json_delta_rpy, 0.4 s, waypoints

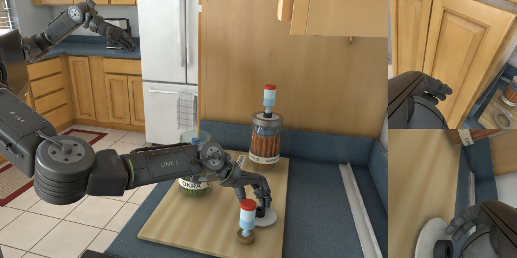R 672 -391 36, 30 -45 -84, 89 45 7, 40, tips 12 13 105, 20 65 106, 6 66 106, -9 34 55, -18 33 50. L 436 249 360, 19 -78 -60, -94 -33 13, 81, tips 13 10 103, 18 -89 104, 3 -89 105, -11 -90 102, -24 -88 86. Base. Camera 322 -952 509, 29 88 -38, 95 -31 0

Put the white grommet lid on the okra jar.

{"right": {"position": {"x": 0.1, "y": -0.7, "z": -1.1}, "grip": 0.32, "thumb": {"thumb_x": 1.0, "thumb_y": 8.0, "thumb_z": 0.0}, "index": {"index_x": 0.0, "index_y": -6.0, "index_z": 0.0}, "middle": {"middle_x": 0.0, "middle_y": -6.0, "middle_z": 0.0}, "ring": {"ring_x": -0.1, "ring_y": -0.1, "ring_z": -0.1}, "little": {"little_x": 0.2, "little_y": 0.0, "little_z": 0.1}}, "left": {"position": {"x": 0.1, "y": -0.1, "z": 0.0}, "rotation": {"roll": 0.0, "pitch": -0.1, "yaw": 0.0}}, "base": {"forward": 0.1, "left": -0.1, "turn_left": 0.0}}
